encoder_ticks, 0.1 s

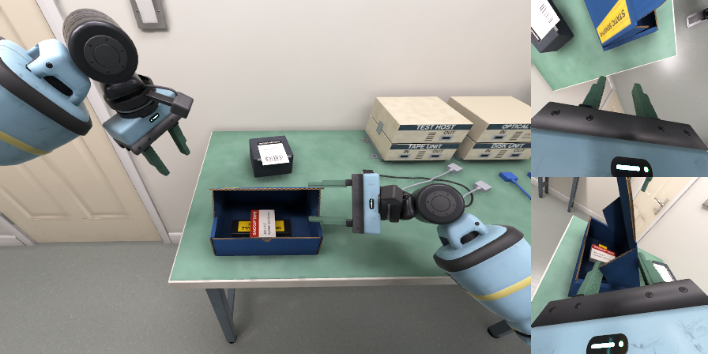R joints 56 37 -26 106 99 -54 84, 531 -109 123, 27 93 -25, 70 -1 71, 59. L joints 112 35 -62 95 81 -103 113, 569 173 210, 18 -12 -98, -82 53 -21, 47. Torso joints 382. Base. Head -1 42. Camera 207 -1 488, 74 -1 -67, -1 -100 0
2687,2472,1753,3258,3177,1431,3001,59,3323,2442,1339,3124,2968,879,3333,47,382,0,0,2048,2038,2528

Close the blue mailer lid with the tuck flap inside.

2688,2473,1753,3259,3176,1430,3001,53,3354,2372,1316,2965,3064,885,3439,58,381,0,0,2048,2038,2529
